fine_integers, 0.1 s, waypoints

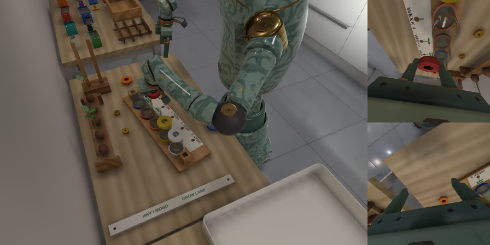R 402 -143 141, 14 2 -99, -8 100 1, 110. L 462 175 148, 8 -47 -88, 98 19 -1, 51. Base. Camera 422 918 821, -7 -65 -76, -99 12 -1
40216,-14290,14092,-1238,30014,195,11000,46181,17456,14784,17316,21130,-4446,5094,0,0,0

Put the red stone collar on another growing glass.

40241,-14290,14005,-1245,29958,116,11000,49493,17438,14230,16281,21990,-3930,4149,9,-6,-7
